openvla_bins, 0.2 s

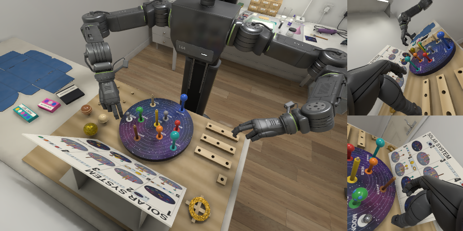R -210 -23 625, -6 62 79, 32 76 -57, 53, tips 13 7 105, 20 72 105, 5 72 105, -8 34 56, -18 33 50. L 248 69 572, -39 56 73, 92 24 30, 74, tips 13 4 104, 20 -82 105, 5 -83 105, -9 -34 56, -18 -33 49. Base. Camera 1488, 6 -61 -79

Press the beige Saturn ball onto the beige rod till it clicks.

96 122 142 128 127 127 170 128 128 128 128 128 128 128 128 128 128 128 128 128 128 128 128 128 128 128 128 128 234 128 128 128 128 128 128 128 128 128 128 128 128 128 128 128 128 128 128
